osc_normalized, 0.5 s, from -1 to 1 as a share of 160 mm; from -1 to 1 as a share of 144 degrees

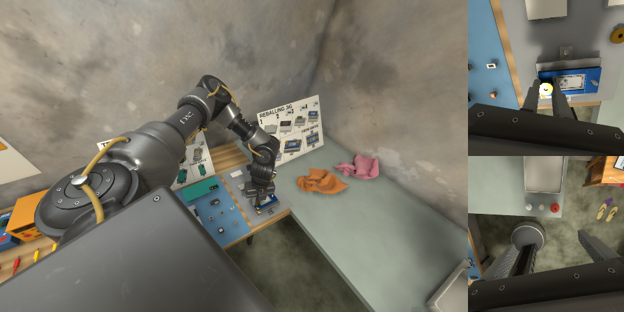R 460 -386 447, 0 0 -100, 0 -100 0, 110. L 463 285 45, 0 0 -100, 82 -57 0, 22. Base. Head 46 44. Camera 107 59 712, 50 52 -70, 72 -70 0

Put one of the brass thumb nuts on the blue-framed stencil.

[0.000, 0.000, 0.000, 0.000, 0.000, 0.000, -1.00, 0.001, -0.003, 0.000, 0.000, 0.000, 0.315, 0.33, 0.000, 0.000, 0.000, 0.000, 0.000]
